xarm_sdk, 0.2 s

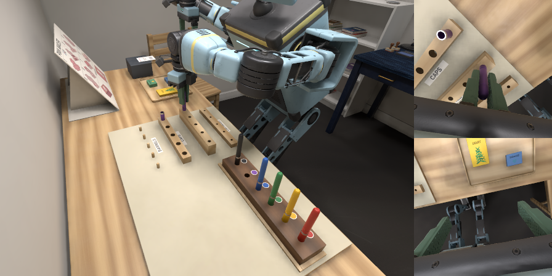R 340 -208 244, 0 0 -100, 0 -100 0, 110. L 471 32 98, 0 -1 -100, -86 -51 0, 13. Base. Camera 759 741 534, -38 -68 -63, -88 47 2
right.set_servo_cartesian([339.8, -207.5, 244.3, 180.0, 0.0, 0.0])
right.set_gripper_position(850)
left.set_servo_cartesian([470.9, 32.3, 98.3, 179.7, -0.3, -59.5])
left.set_gripper_position(104)
base.move(0.0, 0.0, 0.0)

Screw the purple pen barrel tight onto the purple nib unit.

right.set_servo_cartesian([339.9, -207.5, 244.2, 180.0, 0.0, 0.0])
left.set_servo_cartesian([471.0, 32.3, 98.1, 179.7, -0.3, -59.4])
left.set_gripper_position(220)
base.move(-0.1, 0.1, 0.0)
